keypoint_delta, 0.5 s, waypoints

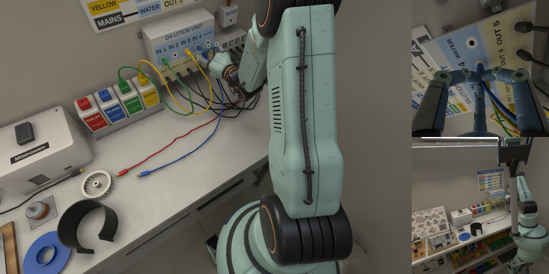R -8 476 686, -58 5 82, -59 67 -46, 2, tips 0 -6 133, 10 4 134, -9 4 135. Base. Head -32 58. Camera 695, 0 85 53, 100 0 0

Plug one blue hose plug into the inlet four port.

R494500510498503497503497501t500509494i486494490m514493490 B500500500
